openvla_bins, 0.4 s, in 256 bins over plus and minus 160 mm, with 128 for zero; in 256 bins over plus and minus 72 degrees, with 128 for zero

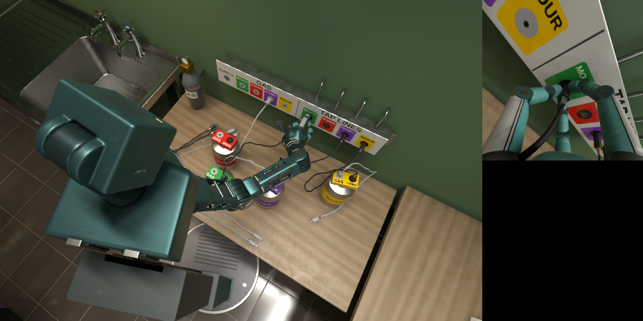R 267 -164 1168, 49 -69 53, 79 11 -60, 11, tips 0 -10 148, 16 9 150, -11 6 149. Base. Camera 1293, -2 -41 -91

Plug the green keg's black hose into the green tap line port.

130 126 132 127 127 128 75 128 128 128 128 128 128 128 128 128 128 128 128
